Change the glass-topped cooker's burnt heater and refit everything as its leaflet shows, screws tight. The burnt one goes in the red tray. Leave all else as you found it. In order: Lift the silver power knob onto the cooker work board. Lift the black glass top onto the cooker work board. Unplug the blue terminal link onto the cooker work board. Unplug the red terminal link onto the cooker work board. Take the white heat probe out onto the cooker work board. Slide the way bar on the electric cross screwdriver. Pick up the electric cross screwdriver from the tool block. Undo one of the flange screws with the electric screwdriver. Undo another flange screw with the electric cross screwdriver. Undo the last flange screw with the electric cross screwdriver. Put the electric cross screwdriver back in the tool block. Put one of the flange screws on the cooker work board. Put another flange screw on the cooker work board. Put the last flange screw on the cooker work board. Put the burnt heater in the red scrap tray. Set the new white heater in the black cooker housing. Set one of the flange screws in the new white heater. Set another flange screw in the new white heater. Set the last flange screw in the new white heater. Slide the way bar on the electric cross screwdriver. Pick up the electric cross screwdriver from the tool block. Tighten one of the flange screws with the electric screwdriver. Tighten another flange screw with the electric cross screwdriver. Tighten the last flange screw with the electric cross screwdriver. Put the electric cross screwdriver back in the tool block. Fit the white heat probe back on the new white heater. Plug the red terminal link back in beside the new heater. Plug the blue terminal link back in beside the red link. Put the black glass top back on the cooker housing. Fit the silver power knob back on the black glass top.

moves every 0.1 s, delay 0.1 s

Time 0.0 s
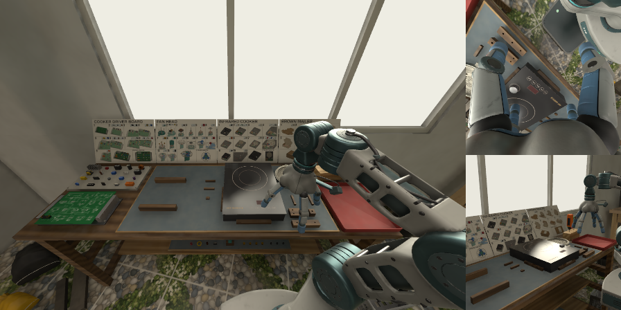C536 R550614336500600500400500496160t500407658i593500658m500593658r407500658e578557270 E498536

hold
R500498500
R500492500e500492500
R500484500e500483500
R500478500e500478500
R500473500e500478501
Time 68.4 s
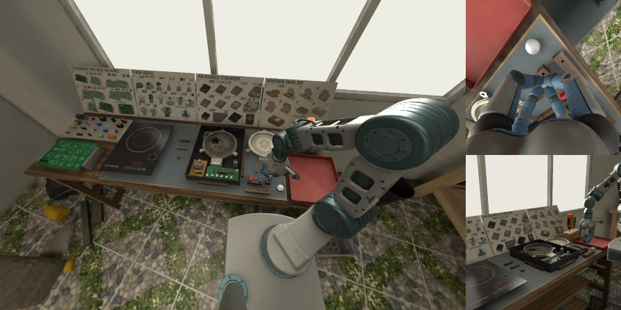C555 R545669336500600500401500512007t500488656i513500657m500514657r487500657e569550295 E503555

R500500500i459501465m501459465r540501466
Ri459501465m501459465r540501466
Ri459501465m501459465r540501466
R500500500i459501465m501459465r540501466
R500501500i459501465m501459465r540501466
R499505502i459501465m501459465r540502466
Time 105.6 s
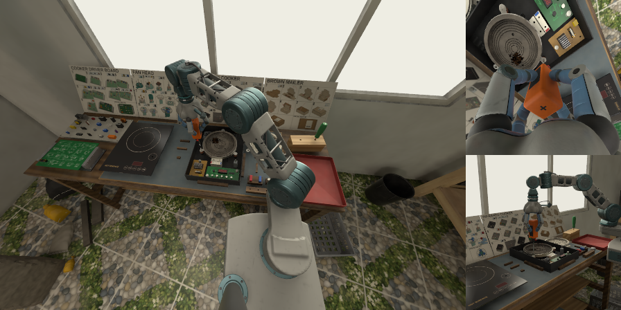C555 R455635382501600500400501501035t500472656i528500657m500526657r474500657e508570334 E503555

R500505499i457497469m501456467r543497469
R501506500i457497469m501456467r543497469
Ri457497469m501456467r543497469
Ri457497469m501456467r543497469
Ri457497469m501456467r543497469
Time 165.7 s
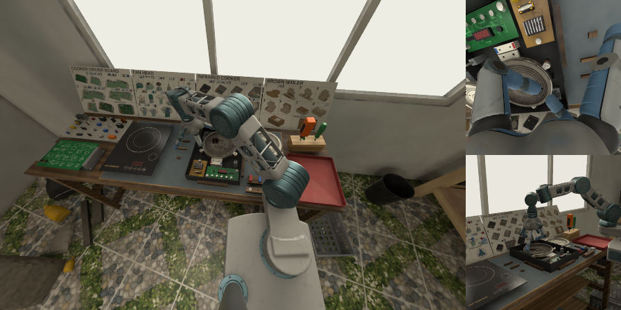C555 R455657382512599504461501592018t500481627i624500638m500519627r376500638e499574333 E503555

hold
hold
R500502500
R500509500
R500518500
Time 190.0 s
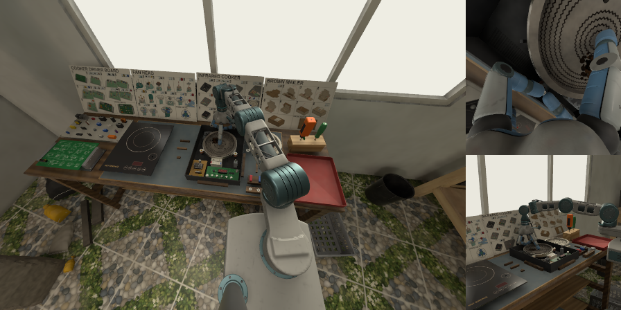C555 R484680421499600491401500513004t500489627i615500645m500512627r394500651e515605362 E503555

Ri498500502r494500497
Ri499500501m500499499r495500497
Ri499500500r496500497
R499499500i501500499r496500497
R499498500
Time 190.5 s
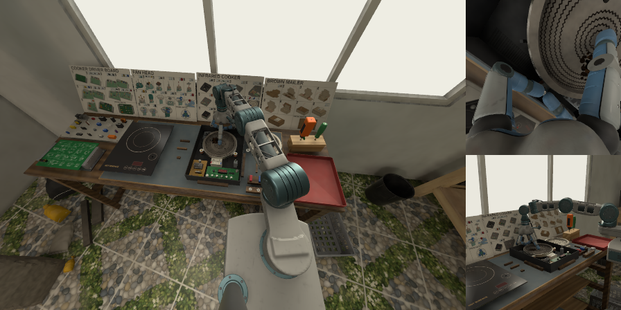C555 R484680421499600491401500513004t500489627i616500645m500512627r387500647e515605362 E503555

R499496500r497500498
R500495500
R500495501i501500499r498500498
R501495501r497500497
R500490500r498500498
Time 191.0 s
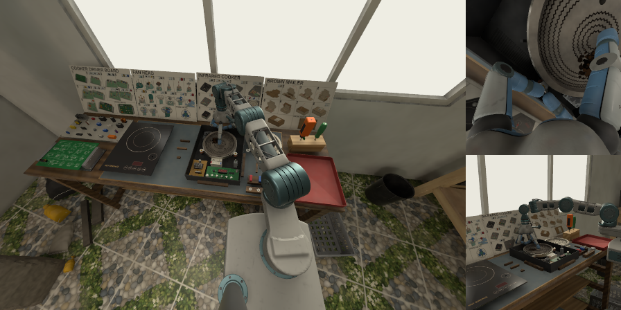C555 R484679421499600492401500513004t500489627i617500644m500512627r383500644e515604362 E503555

R501480499r501500500
R503474491
R508473476e518456483
R515477462e525447473
R519484453
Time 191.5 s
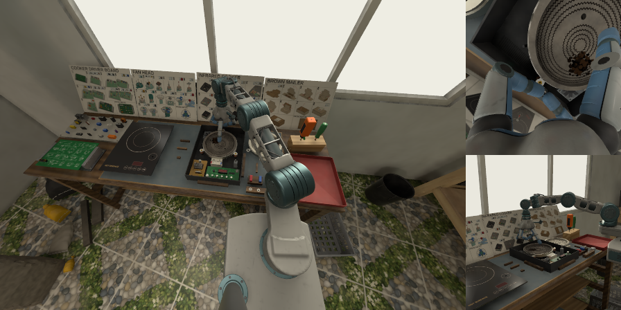C555 R486669416499600492401500513004t500489627i617500644m500512627r383500643e519593358 E503555

R520492449
R522494448500501500500
R525495449500502500500
R527496451500503500500
R529497453501504499500
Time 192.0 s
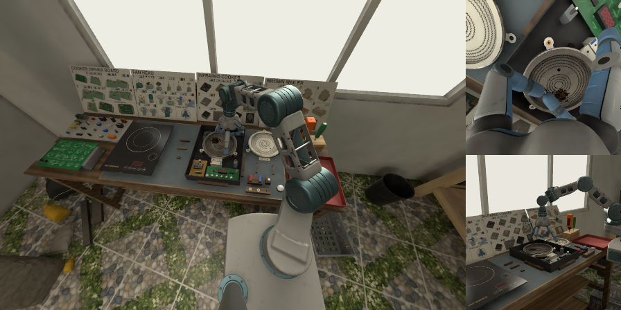C555 R497663390499600494401499514004t500489627i617500643m500512627r383500643e534570339 E503555

R531498454501505499500
R533499454501506499500
R534500455502506499500
R534499456502506499500
R534499456502506499500
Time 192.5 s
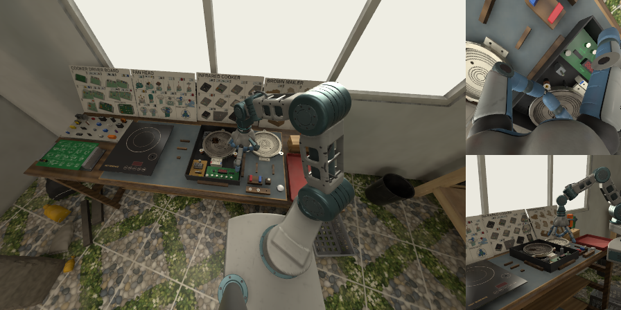C555 R513663366499600499403500524004t500489627i617500643m500512627r383500643e549557318 E503555

R534500456502506499500
R534500456502506499500
R533501457502506499500
R532505458502506499500e526494463
R527511462501504499500e519499469
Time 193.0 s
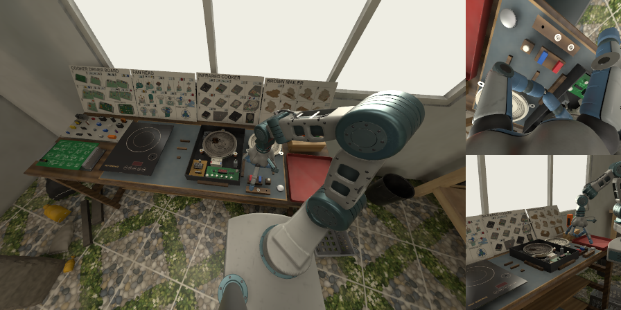C555 R531663343501600504406499535004t500489627i617500643m500512627r383500643e564549298 E503555

R519517468501503499500e508503480
R511522476e498505490
R506527481e491507500
R503527484e488507506
R501525488e488508506
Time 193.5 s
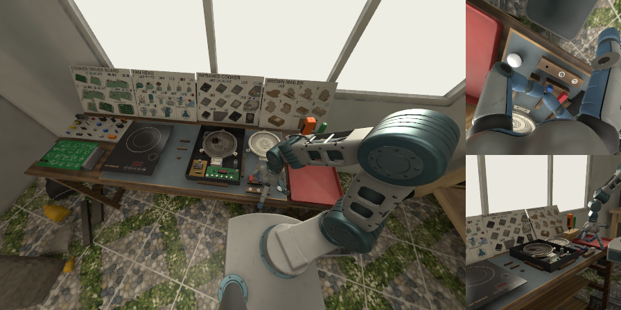C555 R541673327502600506408500539004t500489627i617500643m500512627r383500643e567551289 E503555

R501518492e491508504
R501508496
R500502499
hold
hold
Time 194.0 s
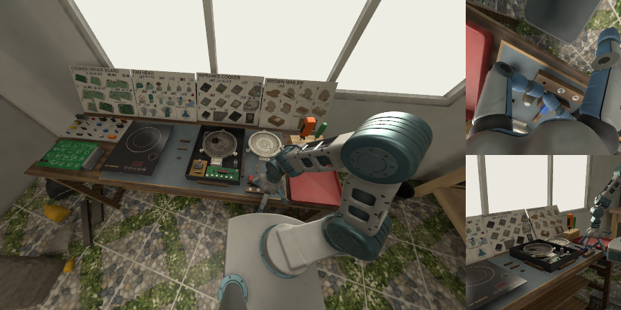C555 R541681323502600506408500539004t500489627i617500643m500512627r383500643e563554290 E503555

R501503498
R501506497
R500506498
R500505499
hold
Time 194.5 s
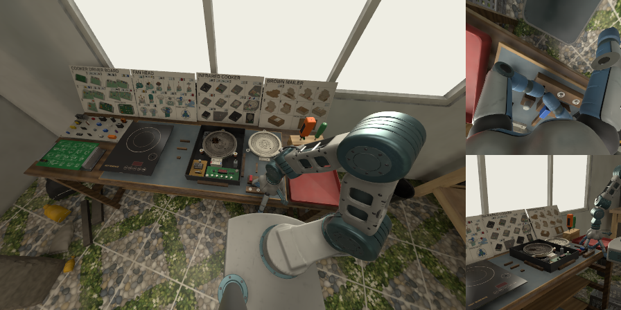C555 R541683322502600506408500539004t500489627i617500643m500512627r383500643e562554291 E503555

hold
hold
R500501501
R499502501
R499502501
R500502500
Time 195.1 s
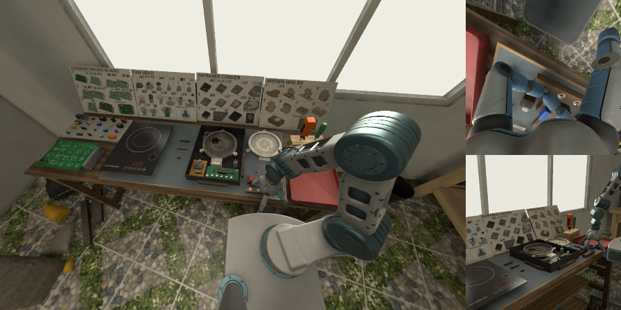C555 R541684323502600506408500539004t500489627i617500643m500512627r383500643e562555292 E503555

R500502500
R500503500
hold
hold
hold
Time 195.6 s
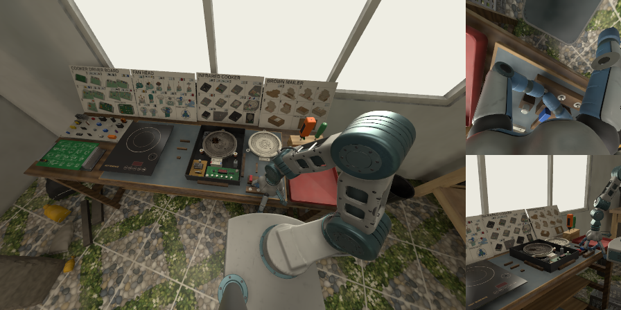C555 R541685323502600506408500539004t500489627i617500643m500512627r383500643e561556293 E503555

R500502500
R500504500
hold
R500501500
hold
hold
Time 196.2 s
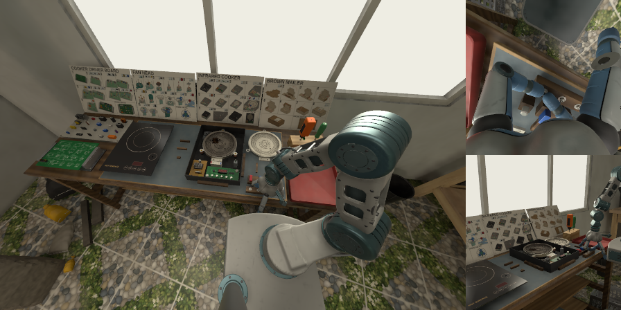C555 R541686323502600506408500539004t500489627i617500643m500512627r383500643e560556294 E503555

Ri501500500r499500500
Rt500498500i502500499m500501500
Rt500495500i504500496m500504500r496500497
Rt500493500i505500495m500507500r494500495
Rt500494500
hold
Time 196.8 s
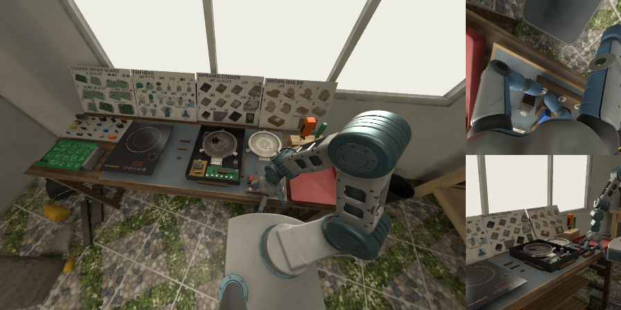C555 R541686323502600506408500539014t500483627i622500640m500516627r378500640e560556294 E503555

R500499500
R500494500
R500487501
R500479503
R499473507
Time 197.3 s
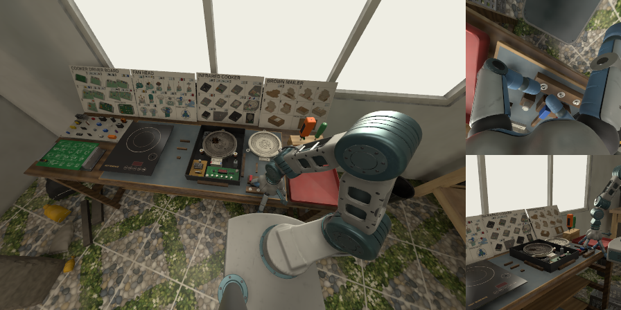C555 R541682323502600506408500539019t500481627i624500639m500519627r376500638e562555292 E503555

R497465514
R494460520
R485461525
R475466528
R466473529
